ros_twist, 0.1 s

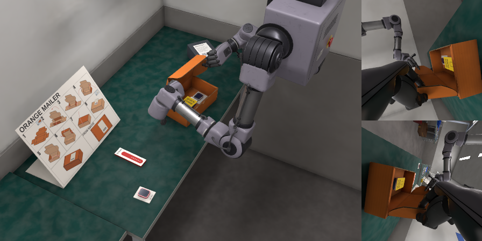R 439 -131 952, 83 38 -42, -39 92 6, 0, tips 14 38 124, 21 49 124, 5 44 64, -12 41 57, -27 38 52. L 463 115 953, 75 -52 -41, 54 84 -7, 0, tips 14 -36 123, 21 -48 123, 5 -44 63, -12 -42 57, -27 -39 52. Base. Camera -312 1203 2112, 39 -59 -71, -84 -55 0

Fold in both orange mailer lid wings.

right_twist: {linear: {x: -0.013, y: 0.041, z: -0.004}, angular: {x: 0.35, y: 0.05, z: -0.48}}
right_gripper: {position: 0.001}
right_thumb: {thumb_x: 0.000, thumb_y: 0.000, thumb_z: 0.000}
right_index: {index_x: 0.000, index_y: 0.000, index_z: 0.000}
right_middle: {middle_x: 0.000, middle_y: 0.000, middle_z: 0.000}
right_ring: {ring_x: 0.000, ring_y: 0.000, ring_z: 0.000}
right_little: {little_x: 0.000, little_y: 0.000, little_z: 0.000}
left_twist: {linear: {x: -0.015, y: -0.039, z: -0.007}, angular: {x: -0.33, y: 0.12, z: 0.50}}
left_gripper: {position: 0.000}
left_thumb: {thumb_x: 0.001, thumb_y: -0.010, thumb_z: -0.007}
left_index: {index_x: 0.000, index_y: 0.000, index_z: 0.000}
left_middle: {middle_x: 0.000, middle_y: 0.000, middle_z: 0.000}
left_ring: {ring_x: -0.001, ring_y: -0.008, ring_z: -0.009}
left_little: {little_x: -0.003, little_y: -0.012, little_z: -0.008}
cmd_vel: {linear: {x: 0.000, y: 0.000}, angular: {z: 0.00}}
